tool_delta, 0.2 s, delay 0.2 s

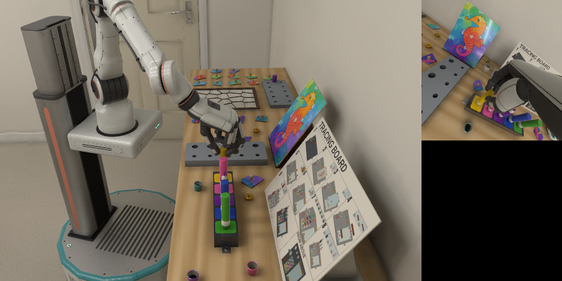R 23 617 968, 6 100 5, 100 -6 0, 13, tips 20 50 176, 35 84 178, 8 84 177, -14 61 79, -32 59 72. Base. Camera 766, -1 52 86, 100 2 0

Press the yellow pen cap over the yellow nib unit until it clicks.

R501500502500500500512t501491500i499509500m500509500r500497504l501498504 B500500500
